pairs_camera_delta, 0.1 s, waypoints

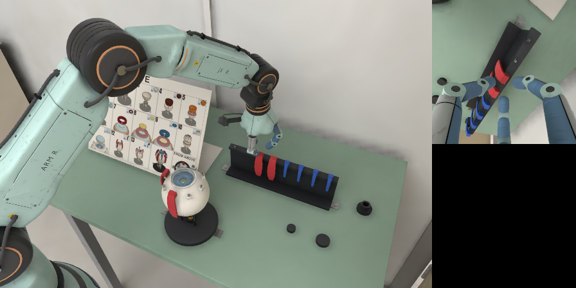R 121 5 988, 12 63 77, 45 -72 52, 31, tips 0 -24 147, 20 12 146, -20 11 147. Base. Camera 1646, -6 -72 -70

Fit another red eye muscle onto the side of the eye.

position x=+1 y=+0 z=+1 rotation rx=+0.3 ry=+0.5 rz=-0.1 grip=-1 thumb thumb_x=+0 thumb_y=+1 thumb_z=+0 index index_x=+0 index_y=+0 index_z=+0 middle middle_x=+0 middle_y=+0 middle_z=+0 | base forward=+0 left=+0 turn_left=+0.0
